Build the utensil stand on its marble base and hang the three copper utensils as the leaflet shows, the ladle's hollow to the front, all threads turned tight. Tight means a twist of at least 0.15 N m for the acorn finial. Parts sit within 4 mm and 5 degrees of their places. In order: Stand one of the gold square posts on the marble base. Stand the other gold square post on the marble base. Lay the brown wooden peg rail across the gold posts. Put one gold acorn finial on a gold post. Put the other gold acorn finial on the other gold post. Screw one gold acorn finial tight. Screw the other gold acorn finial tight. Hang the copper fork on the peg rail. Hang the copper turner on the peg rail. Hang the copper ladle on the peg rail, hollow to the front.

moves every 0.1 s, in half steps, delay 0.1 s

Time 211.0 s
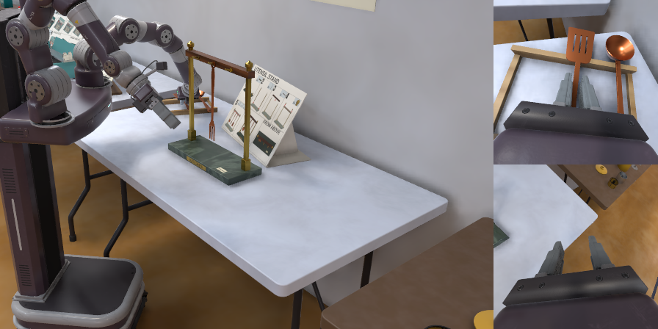C526 R452645606571564470497460409049e363562643 L434715864478564574596499529009e417623792

hold
L499494498
L499478498
L499458498
L499442498
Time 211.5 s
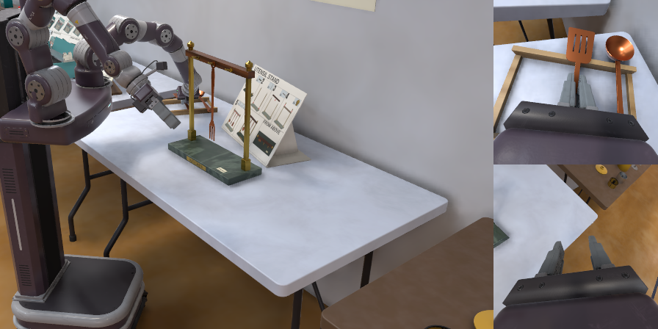C526 R452645606571564469497460409049e363562643 L435712864478564574596499529009e416620792

L499436498
L497442500
L497456500
L497472500
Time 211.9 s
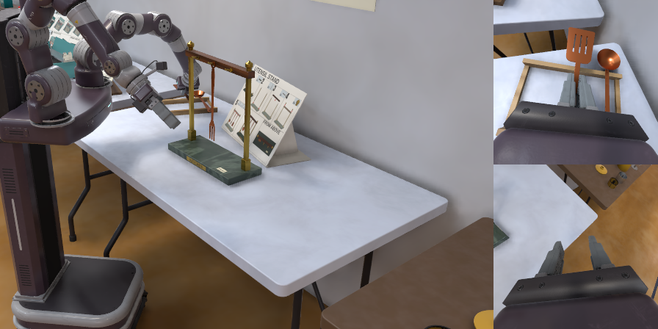C526 R452645605571564469497460409049e363562643 L434702864478564574596499529009e415612790

L499484498
hold
hold
hold
